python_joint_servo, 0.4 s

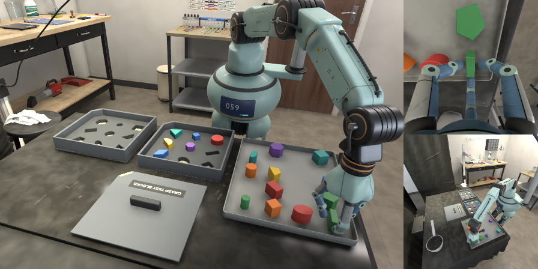R joints -28 64 49 -5 59 -30, 574 328 797, 1 0 -100, 49 87 0, 34, tips 0 -25 146, 22 12 147, -21 13 147. Torso joints 265. Base. Camera 1091 143 1280, -83 -23 -51, -29 96 3
arm.servo_j([-0.497, 1.123, 0.852, -0.084, 1.034, -0.525])
arm.gripper.move(0.034)
arm.move_thumb(0.000, -0.025, 0.146)
arm.move_index(0.022, 0.012, 0.147)
arm.move_middle(-0.021, 0.013, 0.147)
torso.move(0.265)
base.move(0.000, 0.000, 0.000)

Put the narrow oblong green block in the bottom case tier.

arm.gripper.move(0.017)
arm.move_thumb(0.000, -0.015, 0.146)
arm.move_index(0.014, 0.008, 0.147)
arm.move_middle(-0.013, 0.008, 0.147)
